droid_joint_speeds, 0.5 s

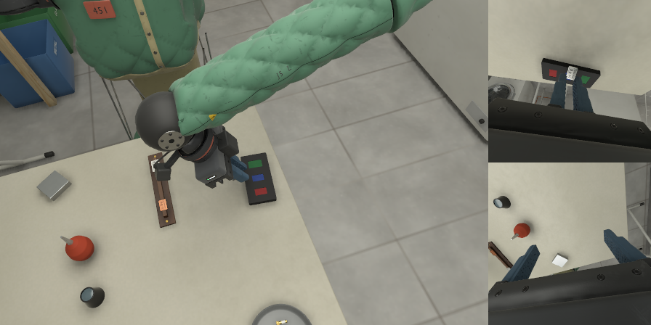R joints 107 55 -90 113 -76 98 -121, 690 -267 181, 0 0 -100, 0 -100 0, 110. L joints 113 42 -114 126 93 -101 -11, 606 211 47, 1 46 -89, -100 1 0, 13. Torso joints 467. Camera 934 204 609, -53 3 -85, 17 98 -8

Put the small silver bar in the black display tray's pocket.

[0.00, 0.00, 0.00, 0.00, 0.00, 0.00, 0.00, 0.00, 0.00, 0.14, -0.04, 0.04, -0.10, -0.01, -0.08, 0.92, 0.000]
